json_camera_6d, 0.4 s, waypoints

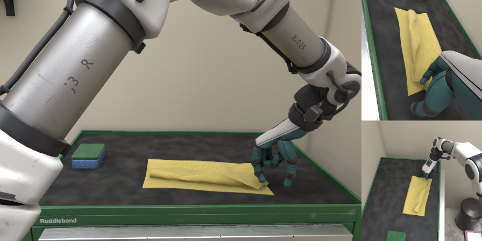R 201 126 636, 9 98 18, -74 -6 66, 26, tips 15 18 124, 15 75 126, 6 44 74, -10 40 66. Camera 324, 3 -96 -28
{"arm": {"position": [0.201, 0.126, 0.636], "rotation": [-0.662, 0.192, -0.725, -0.745, -0.058, 0.665], "gripper": 0.026, "thumb": [0.015, 0.018, 0.124], "index": [0.015, 0.075, 0.126], "middle": [0.006, 0.044, 0.074], "ring": [-0.010, 0.040, 0.066]}}

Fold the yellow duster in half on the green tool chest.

{"arm": {"position": [0.198, 0.087, 0.628], "rotation": [-0.696, 0.183, -0.695, -0.718, -0.143, 0.681], "gripper": 0.026, "thumb": [0.015, 0.018, 0.125], "index": [0.015, 0.075, 0.126], "middle": [0.006, 0.044, 0.074], "ring": [-0.010, 0.040, 0.066]}}
